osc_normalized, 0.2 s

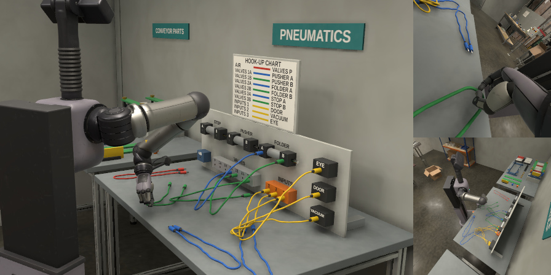R 264 -131 879, 9 -19 -98, -90 -43 0, 0, tips 14 30 91, 16 44 93, 5 38 52, -9 37 47. Base. Camera -983 -1077 1488, 84 49 -23, 51 -86 1

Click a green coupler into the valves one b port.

[0.070, 0.184, -0.008, -0.007, -0.004, -0.229, 1.00, -0.001, 0.013, -0.025, 0.000, -0.012, -0.025, 0.000, 0.000, 0.000, 0.000, 0.000, 0.000, 0.000, 0.000, 0.000]
